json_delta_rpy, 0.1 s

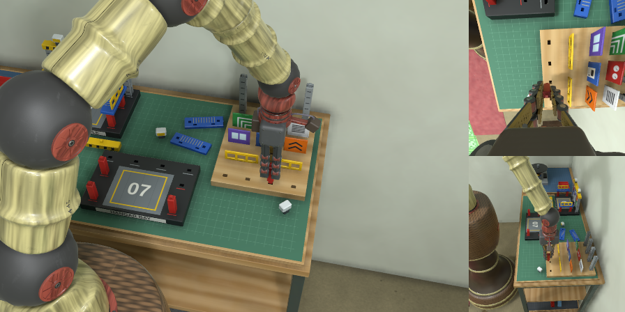R 523 -297 105, 0 -1 -100, 100 -4 0, 15. Base. Camera -284 -338 1094, 64 10 -76, 16 -99 1

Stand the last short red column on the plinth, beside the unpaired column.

{"arm": {"position": {"x": -3.8, "y": 23.6, "z": 0.6}, "grip": 0.05}}
